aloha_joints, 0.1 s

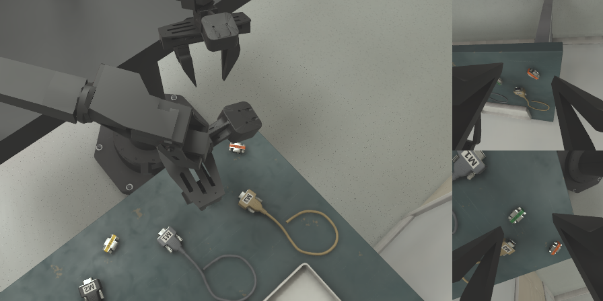R joints 38 39 61 4 79 -42, 474 -132 899, -2 6 -100, -98 19 4, 52. L joints 63 26 87 -22 45 54, 351 11 903, 41 -23 -88, 38 92 -6, 52. Camera 654 -240 1501, -27 28 -92, 65 76 4
[1.104, 0.459, 1.523, -0.384, 0.782, 0.946, 0.79, 0.660, 0.679, 1.070, 0.065, 1.373, -0.730, 0.79]

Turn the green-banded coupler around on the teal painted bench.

[1.115, 0.471, 1.536, -0.434, 0.747, 0.970, 0.79, 0.660, 0.756, 1.011, 0.065, 1.351, -0.971, 0.79]
